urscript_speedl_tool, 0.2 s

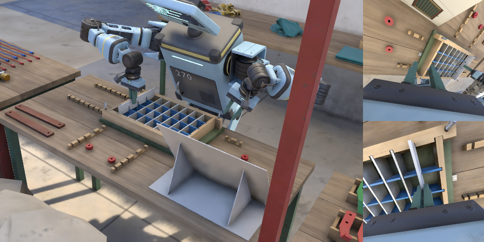R -181 882 1647, 0 100 0, -81 0 58, 4. L 231 752 1335, -35 90 25, -83 -43 35, 30. Base. Camera 960, 3 51 86, 100 -5 0

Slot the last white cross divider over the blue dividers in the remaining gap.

speedl(in_tool([-0.001, 0.000, 0.028, 0.00, 0.00, 0.00]), a=5) # right
rq_move(255) # right
speedl(in_tool([0.000, 0.000, 0.000, 0.00, 0.00, 0.00]), a=5) # left
rq_move(185) # left
set_base([0.000, 0.000, 0.00])
